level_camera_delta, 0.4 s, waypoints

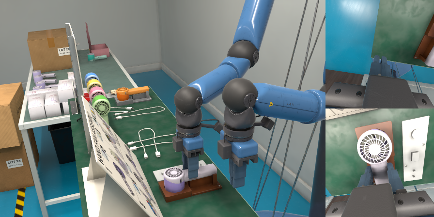R 45 573 858, -1 100 -1, -30 1 96, 34. L 149 500 693, 0 100 0, -30 0 95, 4. Base. Camera 1398, -3 39 92, 100 6 0

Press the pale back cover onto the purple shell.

R501502500501500499514 L499501499500500500503 B500500500
